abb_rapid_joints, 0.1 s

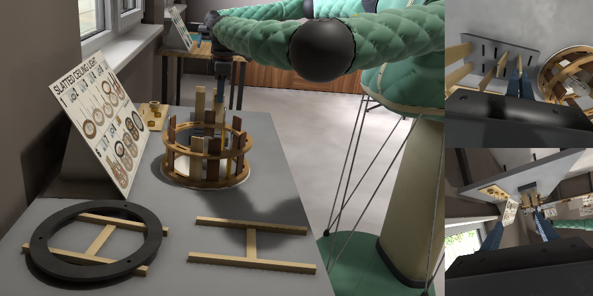R joints 53 81 -63 94 -30 66 91, 702 -524 973, 15 89 -42, -99 17 1, 66. L joints 83 34 -92 112 82 -87 77, 682 29 902, 0 1 -100, 2 100 1, 4. Torso joints 659. Camera 791 1214 1259, -10 -91 -41, -99 8 8
T_ROB_R: MoveAbsJ [53.3,81.2,-63.2,94.0,-29.5,66.5,90.6], vmax, fine, tool0;
T_ROB_R: g_MoveTo 66.3;
T_ROB_L: MoveAbsJ [83.0,33.8,-92.0,111.9,82.1,-86.7,77.4], vmax, fine, tool0;
T_ROB_L: g_MoveTo 3.9;
Set_torso [658.9];

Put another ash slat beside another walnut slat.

T_ROB_L: MoveAbsJ [85.3,34.4,-89.8,112.6,85.2,-89.4,76.7], vmax, fine, tool0;
T_ROB_L: g_MoveTo 0.0;
